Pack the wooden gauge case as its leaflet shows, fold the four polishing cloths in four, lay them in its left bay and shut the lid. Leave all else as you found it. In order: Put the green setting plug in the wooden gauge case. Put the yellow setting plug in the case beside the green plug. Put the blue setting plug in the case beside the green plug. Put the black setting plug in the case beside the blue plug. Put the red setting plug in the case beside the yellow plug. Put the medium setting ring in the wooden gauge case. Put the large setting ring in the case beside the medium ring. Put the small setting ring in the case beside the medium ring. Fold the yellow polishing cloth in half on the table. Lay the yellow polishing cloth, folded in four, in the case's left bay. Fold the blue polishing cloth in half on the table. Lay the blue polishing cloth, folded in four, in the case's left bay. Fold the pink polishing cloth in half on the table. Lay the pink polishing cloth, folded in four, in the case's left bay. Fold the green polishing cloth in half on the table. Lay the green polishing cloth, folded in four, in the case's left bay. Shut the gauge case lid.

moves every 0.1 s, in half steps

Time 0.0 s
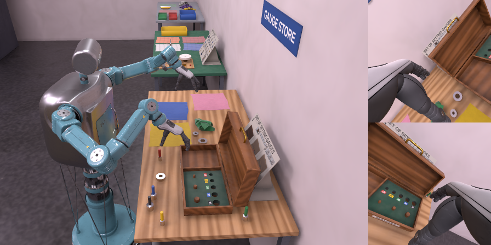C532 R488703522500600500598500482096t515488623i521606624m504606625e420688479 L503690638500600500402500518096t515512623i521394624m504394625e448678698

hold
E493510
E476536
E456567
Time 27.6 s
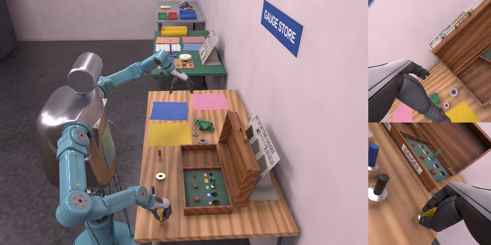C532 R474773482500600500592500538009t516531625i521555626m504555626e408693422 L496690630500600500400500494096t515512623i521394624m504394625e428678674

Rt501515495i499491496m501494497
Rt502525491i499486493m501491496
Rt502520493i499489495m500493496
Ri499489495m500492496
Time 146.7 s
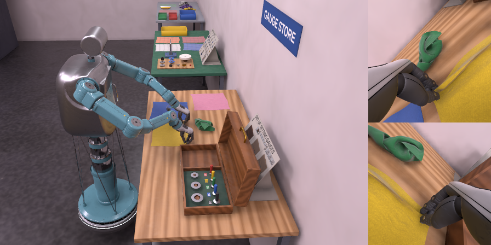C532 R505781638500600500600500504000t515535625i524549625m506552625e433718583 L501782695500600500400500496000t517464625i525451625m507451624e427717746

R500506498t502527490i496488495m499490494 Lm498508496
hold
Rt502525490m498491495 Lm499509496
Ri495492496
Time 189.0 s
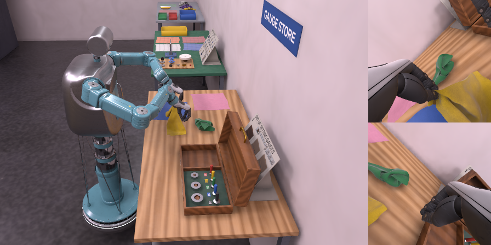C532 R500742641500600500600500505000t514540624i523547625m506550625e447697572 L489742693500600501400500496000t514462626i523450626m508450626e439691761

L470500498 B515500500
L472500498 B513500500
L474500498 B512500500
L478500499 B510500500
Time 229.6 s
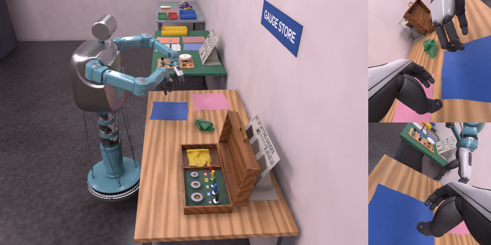C532 R471747744500600500542500591040t515519624i524574625m506574625e437695654 L491747778500600500443500582040t515481624i524426626m507426626e426684844

B495518501
B497512501
hold
hold
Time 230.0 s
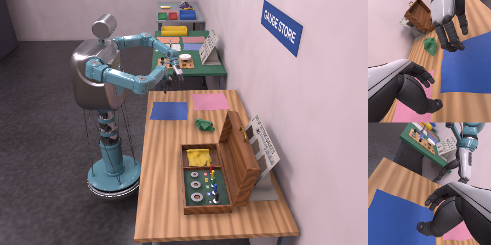C532 R470747750500600500542500591040t515519624i524574625m506574625e436695660 L490747784500600500443500582040t515481624i524426626m507426626e425684850

hold
hold
hold
hold
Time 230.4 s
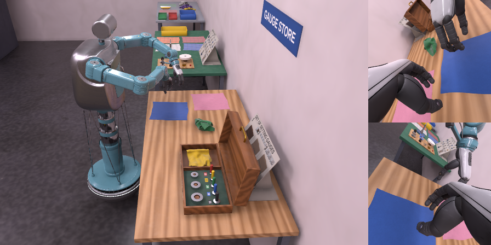C532 R470747750500600500542500591040t515519624i524574625m506574625e436695660 L490747784500600500443500582040t515481624i524426626m507426626e425684850

hold
R502506490500508500500 L496506496500494500500
R501512480500518500500 L492512494500486500500
R501518470500526500500 L488518490500478500500
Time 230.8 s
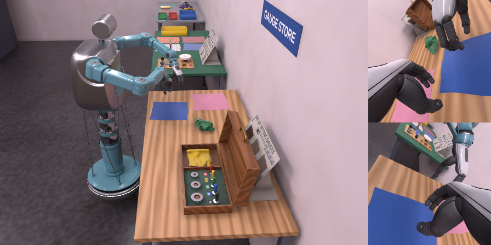C532 R470749747500600500550500587040t515519624i524574625m506574625e435695658 L489749783500600500437500578040t515481624i523426626m507426626e424684850

R503520462500532500500 L484522486500472500500
R503524460500536500500 L482524485500470500500
R503524460500536500500 L482526487500470500500
R503524460500536500500 L482526487500470500500
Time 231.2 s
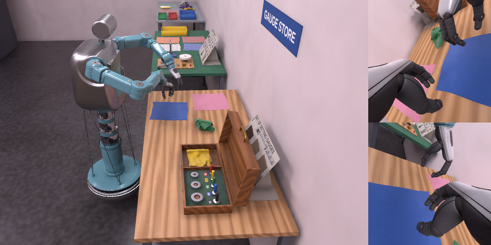C532 R471754739500600500570500572040t515519624i524574625m506574625e432699652 L485754780500600500422500563040t515481624i523426626m507426626e424685851

R503524460500536500500 L482526487500470500500
R503524458500536500500 L482524485500470500500
R503524458500536500500 L484524484500468500500
R503524460500536500500 L484524486500468500500e508522486
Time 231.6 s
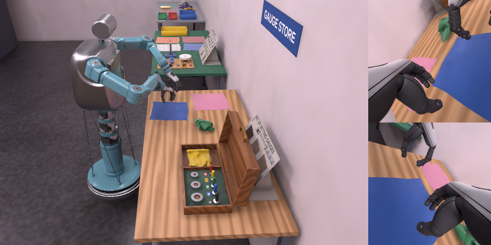C532 R472759730500600501586500551040t515519624i524574625m506574625e428704648 L481759777500600500410500544040t515481624i523426626m507426626e424690849

R505526460498536500500 L484526486500470500500e508522486
R503526460498536500500 L482526485500470500500e508526484
R503524458500536498500 L482528485500470500500e509528480
R503524456500536498500 L480530485500470500500
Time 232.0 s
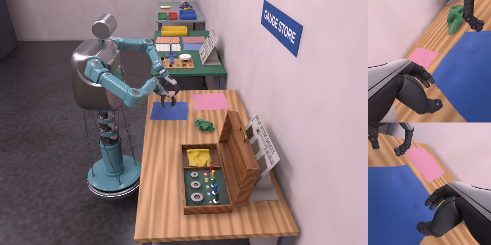C532 R472764721500600501596499526040t515519624i524574625m506574625e425708645 L477765774500600500403500523040t515481624i523426626m507426626e426695846

R503528456500536500500e488514490 L480534485500470500500
R503534460500534500500 L484538486500470500500
R503540464498534500500 L488540490500472500500
R501548474498524500500 L492544494500482500500
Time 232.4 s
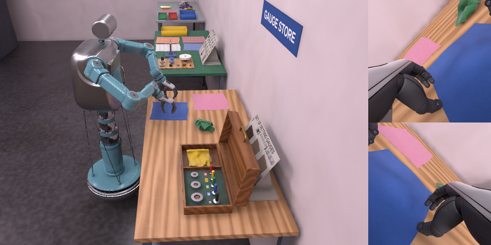C532 R473771713500600500600500502040t515519624i524574625m506574625e422712644 L474773771500600500400500503040t515481624i523426626m507426626e428702840

R500554486500514500500 L496546496
R500548496 L498542500
R500536500 L500532500
R500520502 L500516500
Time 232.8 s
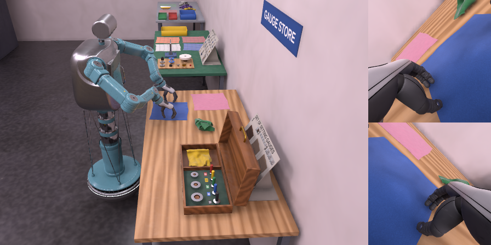C532 R473780712500600500600500498040t515519624i524574625m506574625e420717645 L474781771500600500400500502040t515481624i523426626m507426626e427708838

R500508500
L500500500
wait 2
L500502500
R500502500 L500504500
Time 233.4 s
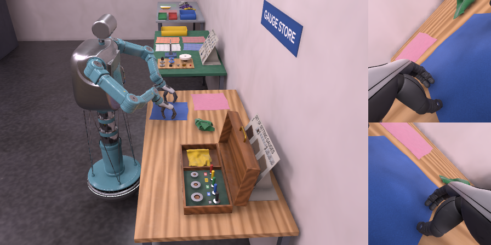C532 R473781712500600500600500498040t515519624i524574625m506574625e420717646 L474781771500600500400500502040t515481624i523426626m507426626e427708838

R500506500 L500506500
R500508500 L500506500
R500506500 L500506500
R500506500 L500508500
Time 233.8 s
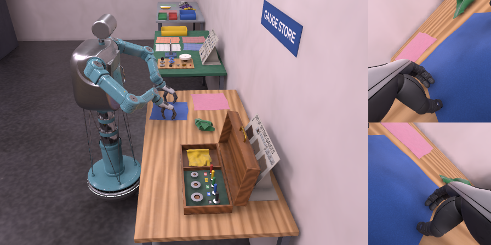C532 R473782712501600500600499498040t515519624i524574625m506574625e420718646 L474782771500600500400500502040t515481624i523426626m506426625e427708837

hold
Rt500501501
Rt500505500i500495500m500496500 Lt500495500i500505500m500505500
hold
Rt500505500i500495500m500496500 Lt500495500i500505500m500505500
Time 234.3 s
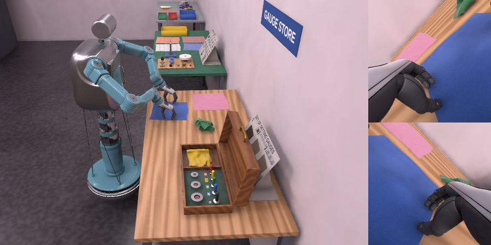C532 R473782712500600500600500498036t515520624i524571625m506571625e420718646 L474782771501600500400501502035t515479624i523429626m506429625e427709837

Rt500505500i500495500m500496500 L498506502t500496500i500506500m500505500
Ri500495500m500496500 Lt500496500i500505500m500505500
Rt500505500i500495500m500496500 Lt500496500i500506500m500505500
Ri500495500m500496500 L498508500t500496500i500506500m500505500
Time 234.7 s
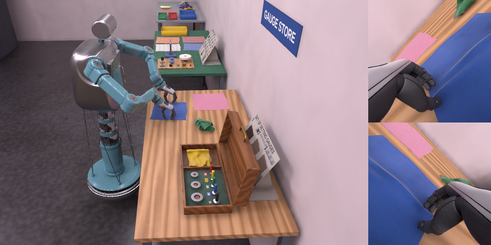C532 R473782712500600500600500498028t515523624i524566626m506567625e420718646 L474782771500600500400501502025t515475624i523434626m506435625e427709837

Rt501505500i500495500m500496500 Lt500496500i500506500m500505500
Rt501505500i500494500m500496500 Lt500496500i500506500m500505500
Rt501506500i500494500m500496500 Lt500495500i500506500m500505500
R500506498t500506500i500494500m500496501 Lt500495500i500506500m500505500
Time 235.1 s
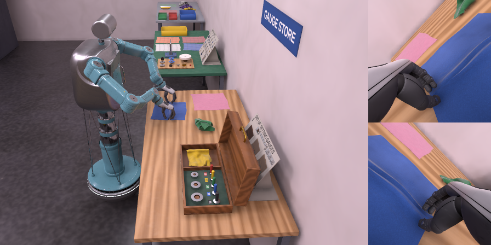C532 R473782712500600500600500498019t515527625i524560626m506562625e420718646 L474782771501600499400501502015t515471624i524441626m506440625e427709837

Rt500506500i500494500m500496501 Lt500496500i500506500m500505500
Rt500506500i500494500m500495500 Lt500495500i500507500m500505500
Rt500506500i500494500m500495500 L496506502t500495500i500507499m500506500
Rt500506500i500493499m500495500 L496508502t500495500i500507499m500506500
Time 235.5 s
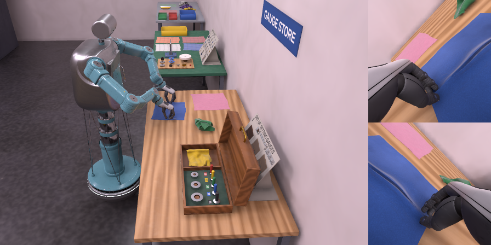C532 R473782712500600500600500498007t515533625i524553626m506557625e420718646 L474782771501600499400501502005t515467625i524447626m507445626e427709838

Rt500507500i500494499m500495500 Lt500494499i500506498m500506499
R500506498t500508499i500495498m500494499 Lt500496499m500507499
Rt500503499m500494499 Lt500489497i498505498m499505497
R500506498m500494499 L498508502t501480494i497508497m499508496
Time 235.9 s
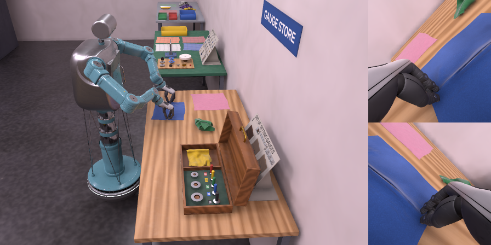C532 R473781712501600500600499498002t515534626i525549625m506553626e420718646 L474781771500600500400500502001t515467625i524452625m507450626e427708838

Rt501507498i499500500m500498499 Lt502473490i496510495m498511493
Rt501515496i498497499m500496497 L498508502
Rt502523493i497494498m499493496 Li497510496
Rt503528490i496490496m499490494 L500506500m499509495
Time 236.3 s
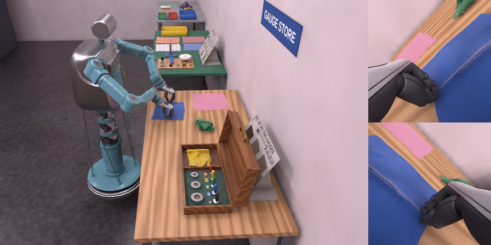C532 R473781712501600500600499498000t514535625i524549625m507552626e420718646 L474781771500600499400500502000t516465625i524452625m506451624e427708838

Rt503526490
Li495509496
Rt504525490
hold
hold
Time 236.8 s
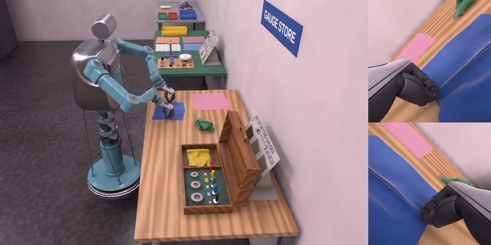C532 R473781712501600501600499498000t514537625i523549625m507552626e420718646 L474781771500600499400500502000t516464625i523452625m505455622e427708837

L500508504
L500506504
R498500500 L500500504
R498492500498500502500 L498490504502500500500
R498480498 L498480504
R498470498 L498470502
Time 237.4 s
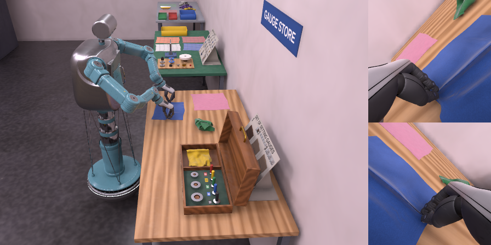C532 R473779712500600500600500498000t514537625i523549625m508552626e420717646 L474779771500600500400500502000t516463625i523452625m505455622e427708838

R498466498 L500466502
R500468500 L498468502
R500476500 L498476502502498500500
R498486498 L500484502
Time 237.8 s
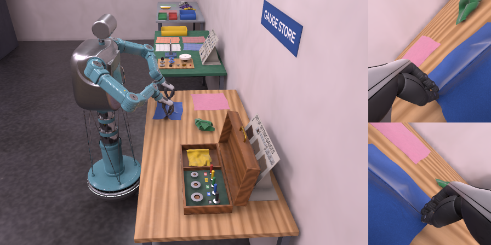C532 R472773712500600500600500498000t514537625i523549625m508552626e421715644 L473773771500600500400500502000t516463625i523452625m505455622e427705840

R498492498
hold
hold
hold
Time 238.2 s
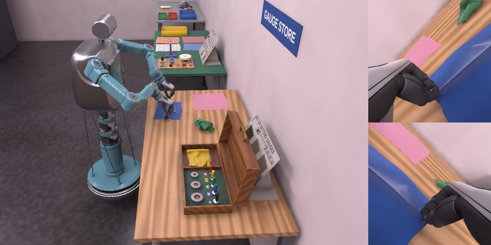C532 R472772712500600500600500498000t514537625i523549625m508552626e421714644 L473772771500600501400500501000t516463625i523452625m505455622e427705840

R498488500 L496488500
R496472500 L494472500
R494454500e510478494 L492454498500502500500e504474510
R490444502e512472494 L490444498e506468510
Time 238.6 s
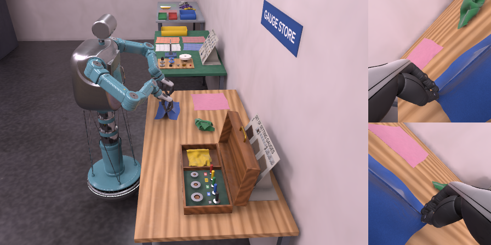C532 R471765712500600500600500498000t514537625i523549625m508552626e422712643 L472765771500600501400500502000t516463625i523452625m505455622e428702841

R486442502 L486442498e504466512
R482442503 L482442499498500502500e500472512
R478444501 L476444499
R472446501500502502500 L472446501
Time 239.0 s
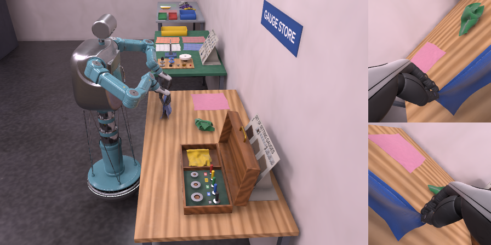C532 R467753713500600500600500498000t514537625i523549625m508552626e424707642 L468753771500600500400500502000t516463625i523452625m505455622e428696843

R470446501 L470446501
R470448501 L472448501
R478460501 L478460501
R486476500 L486476500
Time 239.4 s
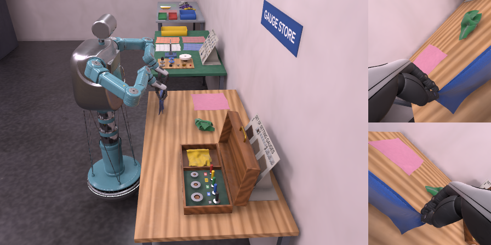C532 R461743713500600500600500497000t514537625i523549625m508552626e425704641 L462743771500600500400500502000t516463625i523452625m505455622e428692845

R494490500 L494488498
R498496500
L500500500
hold
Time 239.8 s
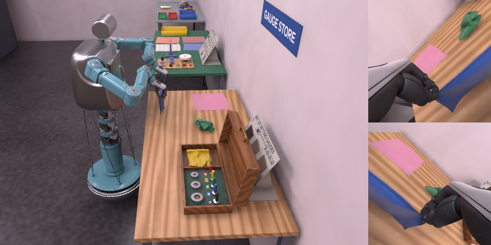C532 R461742713499600500600501497000t514537625i523549625m508552626e425703641 L462742771499600500400499502000t516463625i523452625m505455622e428691845

hold
hold
hold
hold
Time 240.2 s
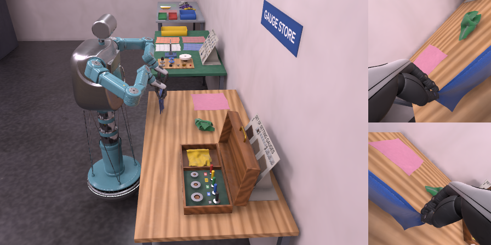C532 R461742713499600500600501497000t514537625i523549625m508552626e425703641 L462742771499600500400499502000t516463625i523452625m505455622e428691845

R506512500 L506512500
R512524500500498498500 L512524500
R520536499 L520536499502500498500
R526544499 L526542499e504514492
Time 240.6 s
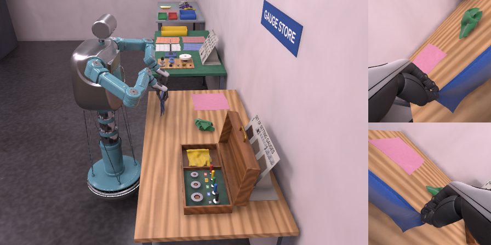C532 R463747713500600500600500498000t514537625i523549625m508552626e424705641 L464747771500600500400500502000t516463625i523452625m505455622e428693844

R530548499e498512504 L530548499e504514492
R532548499e498510504 L532548499
R534546499 L534546499
R534546501 L534546499
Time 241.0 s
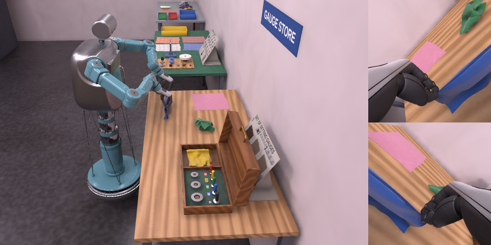C532 R471758713500600500600500498000t514537625i523549625m508552626e424708643 L472758771500600501400500502000t516463625i523452625m505455622e429697842

R534546501 L534546499
R534546499 L534546501
R534546499 L534546501
R534544499 L534544499
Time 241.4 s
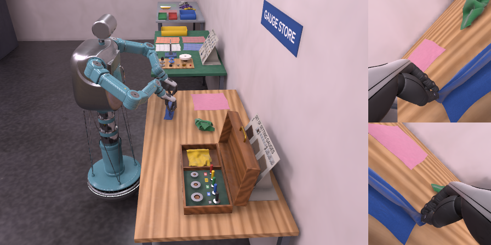C532 R478768713500600500600500498000t514537625i523549625m508552626e424711646 L479768771500600501400500502000t516463625i523452625m505455622e429701839

R534544499 L536544499
R536544499 L538544499e507514478
R538542499 L538542501e507512478
R538538499 L538536499e507512478
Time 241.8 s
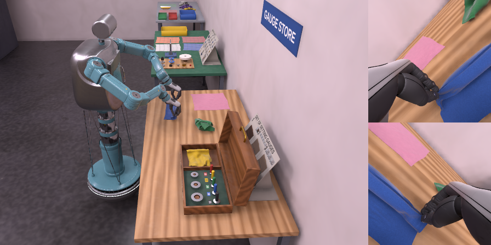C532 R486777713500600500600500498000t514537625i523549625m508552626e424714650 L487777771500600501400500502000t516463625i523452625m505455622e431705834

R530526501 L530528499
R520516499 L520518499
hold
R502504500
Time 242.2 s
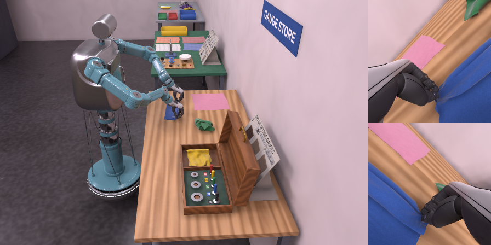C532 R489780713500600500600500498000t514537625i523549625m508552626e425715653 L491780770500600501400500502000t516463625i523452625m505455622e431706831

hold
hold
hold
Rt503521492i499493497m498491495 Lt501481493i498508497m501502499
Rt502508496i501506501m499502498 Lt500493497i500496500m501492501
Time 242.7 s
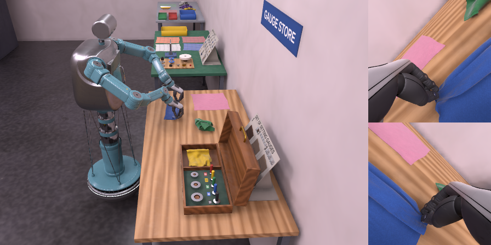C532 R489780713500600500600500498000t514537625i523549625m507552626e425716653 L491780770500600501400500502000t516463625i523452625m505455623e431707831

Rt501493499i501515501m499513500 Lt499507499i501484501m502482502
Rt501486500i501518501m499515500 Lt499513500i501480501m501478503
Rt501482501i500516500m499516501 Lt499515501i500481500m501481502
Rt500490501i500510499m500508500 Lt500509501i500488499m500490501
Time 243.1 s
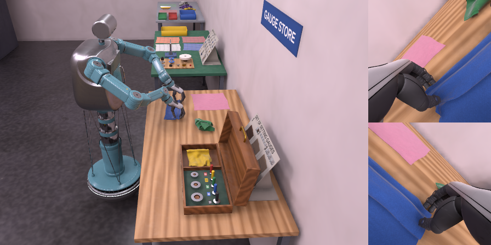C532 R489780713500600500600500498024t515528624i524565626m506567625e425716653 L491780770500600501400500502023t515473624i524435626m506434625e431707831

Ri499504499m500503500 Li499496499
hold
hold
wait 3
R500484500 L500486500
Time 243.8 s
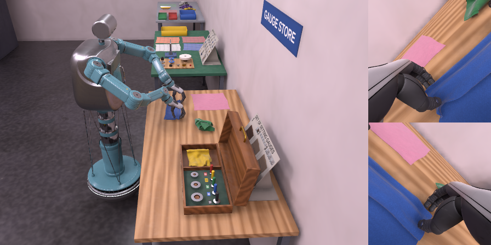C532 R489780713500600500600500498031t515524625i523569625m506570625e425716653 L491780770500600501400500502030t515476625i523431625m506430625e431707831

R500470498500498500500t500498500i500502500m500502500e506480490 L500472500498500500500t500502500i500498500m500498500
R500460496500496500500t500494500i500506500m500506500e508474484 L502462502498502500500t500506500i500494500m500494500
R496460494500492500500 L502460504498506500500
R494458492500480500500 L502458510500518500500
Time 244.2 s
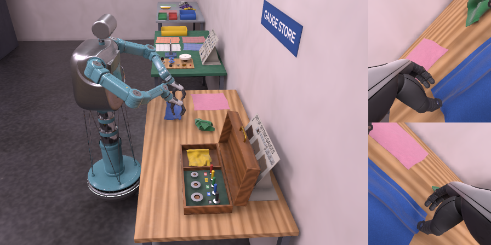C532 R489773712500600500600500501039t515520625i523574625m506574625e426712650 L491773771500600500400500504039t515480625i523426625m506426625e431703834

R492456486500470500500m500501500 L502456514500528500500
R489458482500466500500 L503458518500532500500
R489462480500466500500 L503460518500532500500
R489464480500466502500 L503464518500534502500e491462528
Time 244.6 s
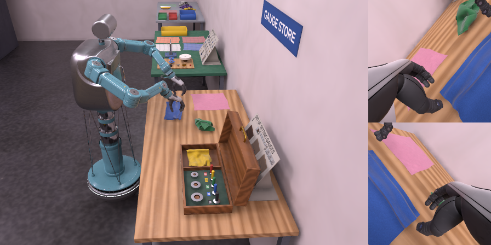C532 R487765709501600500598499521042t515518625i523575625m506575625e424706641 L491765774501600500403501523042t515482625i523425625m506424625e429697841

R489466482500466502500 L505466518500534502500e493462524
R489466482500464500500 L505466520500532500500e491466522
R489468482502466500500 L503468518500530500500e491470520
R492474486502474500500 L502474514500524500500
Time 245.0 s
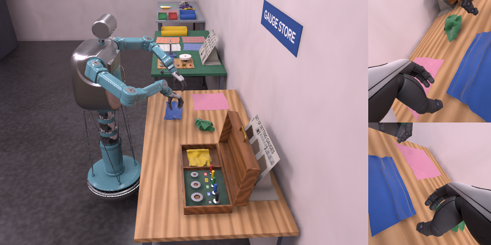C532 R485757705501600500588499547042t515518625i523575625m506575625e421699634 L492757778500600500412500547042t515482625i523425625m506424625e428689846

R494486492500484502500 L502486508500516500500
R498494496 L502494504500508500500
R500498498500498500500
hold
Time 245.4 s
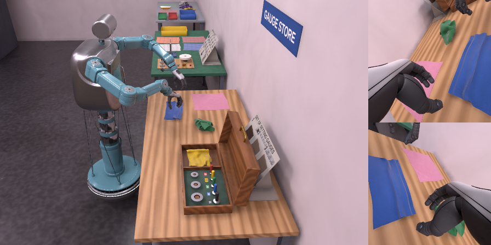C532 R484755704500600500584500554042t515518625i523575625m506575625e421697632 L492755779500600500416500554042t515482625i523425625m506424625e427688847

hold
R498504510500494500500 L502502492500508500500
R493508518500484500500 L503506482500516500500
R489512528500476500500 L507510474500524500500
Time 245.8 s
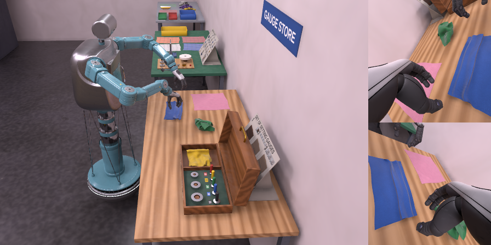C532 R484755705500600500582500557042t515518625i523575625m506575625e421698633 L492755778500600500418500557042t515482625i523425625m506424625e428688845

R487512534500470500500 L507512468500532500500
R485514538500468500500 L509514464500534500500
R485514540500466500500 L509514464500534500500
R485514540500466500500e517498524 L509514464500534500500
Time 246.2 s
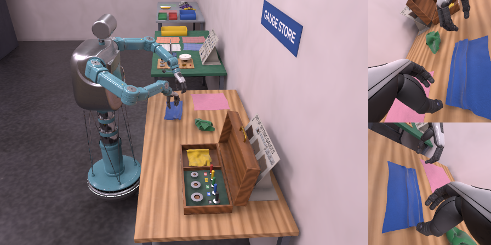C532 R480758713500600500566500575042t515518625i523575625m506575625e423699636 L494758770500600500435500576042t515482625i523425625m506424625e432690839

R485514538500468500500 L509514464500536500500
R483514539500468502500 L509514464500536500500
R483516541500468502500 L507514462500534500500
R485516544500466500500 L509516456500534498500
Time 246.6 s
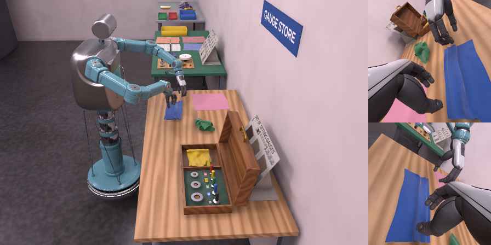C532 R477761722500600500546500589042t515518625i523575625m506575625e427700642 L496761762499600500456500590042t515482625i523425625m506424625e436695830

R485518548500466500500 L509518452500534498500
R490520552500468500500 L507520450500534500500
R494524554500472500500 L503522450500532500500
R498530560500474500500 L498530444500530498500
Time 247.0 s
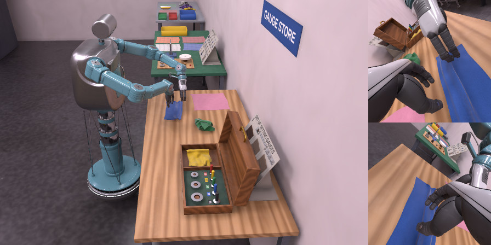C532 R475766732500600500525500597042t515518625i523575625m506575625e430703652 L497765752499600499479500598042t515482625i523425625m506424625e439700816

R500538562500476500500 L498536442502526498500
R499550548500484500500 L499550452502520500500
R501558530500492500500 L499558468500512500500
R500550512500496498500e497522528 L498554484
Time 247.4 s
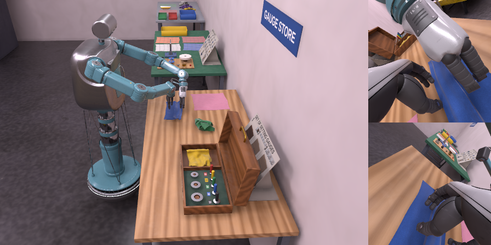C532 R475776742499600500512501599042t515518625i523575625m506575625e432710665 L497775742499600500494500600042t515482625i523425625m506424625e439706798

R500536504e498512514 L500538494
R500520500 L502520500
hold
L500500502
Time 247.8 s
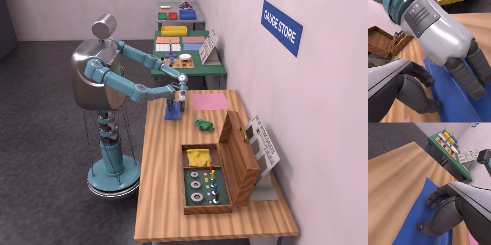C532 R475781743500600500512500599042t515518625i523575625m506575625e431711667 L497780741499600500494500600042t515482625i523425625m506424625e438708793

hold
hold
hold
R500502500 L500502500
R500504500 L500504500
